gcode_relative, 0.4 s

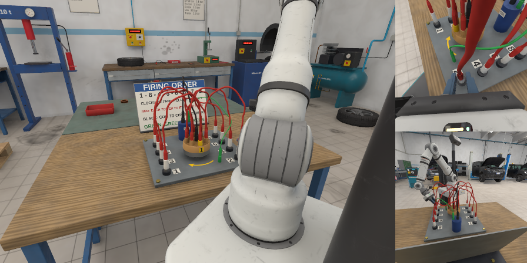R 286 -360 97, 53 41 -75, 62 -79 0, 22. Base. Camera -31 344 475, 56 -72 -40, -79 -61 0

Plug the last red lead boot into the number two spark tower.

G91 G1 X-22.0 Y-9.1 Z27.6 A0.0 B0.1 C0.3 S21.6
